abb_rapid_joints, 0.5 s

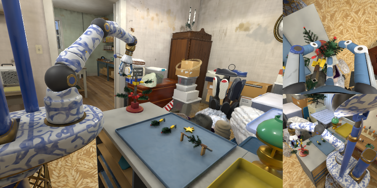R joints -34 43 -8 60 19 84 -13, 512 332 284, -19 16 -97, 78 62 -5, 56, tips 0 -35 146, 30 17 146, -32 19 146. Torso joints 578. Base. Camera 1 -619 456, 56 77 -29, 81 -58 5
MoveAbsJ [-34.5,42.8,-8.4,59.8,19.4,83.7,-13.2], vmax, fine, tool0;
g_MoveTo 55.6;
Set_thumb [0.0,-35.0,146.5];
Set_index [30.1,17.3,146.5];
Set_middle [-32.4,19.0,146.5];
Set_torso [577.9];
Set_base [0.0,0.0,0.0];

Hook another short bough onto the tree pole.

MoveAbsJ [-32.7,43.1,-7.7,60.1,20.2,84.8,-14.9], vmax, fine, tool0;
g_MoveTo 41.1;
Set_thumb [0.0,-28.1,144.8];
Set_index [24.3,14.0,145.0];
Set_middle [-24.0,12.9,144.5];
Set_base [0.0,0.1,0.0];
